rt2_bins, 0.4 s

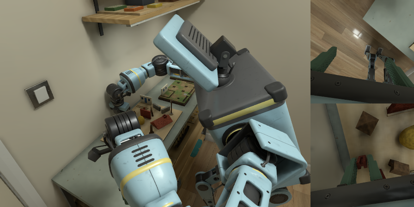R 594 -250 43, -6 -17 -98, -93 36 -1, 24. L 408 301 244, -1 0 -100, 0 -100 0, 110. Base. Camera 290 624 741, 10 -82 -56, -100 -9 -4

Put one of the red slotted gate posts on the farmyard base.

0 127 127 132 128 128 128 240 128 128 128 128 128 128 0 128 128 128
